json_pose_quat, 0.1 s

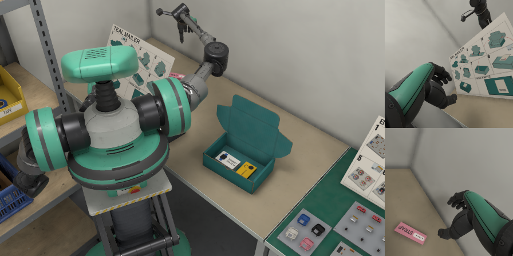R 658 -496 233, 7 -4 -100, 79 -60 9, 70, tips 15 5 124, 21 89 125, 4 90 125, -12 90 121, -28 92 108. L 446 -57 189, 63 -28 -73, -66 30 -69, 36, tips 15 -22 124, 21 -73 125, 4 -73 125, -12 -73 122, -28 -75 109. Base. Camera -928 126 1269, 66 -28 -70, -38 -92 0
{"right": {"position": [0.658, -0.496, 0.233], "rotation": [0.036, 0.895, 0.445, 0.023], "gripper": 0.070, "thumb": [0.015, 0.005, 0.124], "index": [0.021, 0.089, 0.125], "middle": [0.004, 0.090, 0.125], "ring": [-0.012, 0.090, 0.121], "little": [-0.028, 0.092, 0.108]}, "left": {"position": [0.446, -0.057, 0.189], "rotation": [0.203, -0.504, 0.781, -0.310], "gripper": 0.036, "thumb": [0.015, -0.022, 0.124], "index": [0.021, -0.073, 0.125], "middle": [0.004, -0.073, 0.125], "ring": [-0.012, -0.073, 0.122], "little": [-0.028, -0.075, 0.109]}, "base": [0.000, 0.000, 0.000]}

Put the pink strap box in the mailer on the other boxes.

{"right": {"position": [0.650, -0.507, 0.191], "rotation": [0.006, 0.905, 0.425, 0.011], "thumb": [0.015, 0.004, 0.124], "ring": [-0.012, 0.090, 0.122]}, "left": {"thumb": [0.015, -0.021, 0.124], "middle": [0.004, -0.072, 0.126], "little": [-0.027, -0.075, 0.109]}}
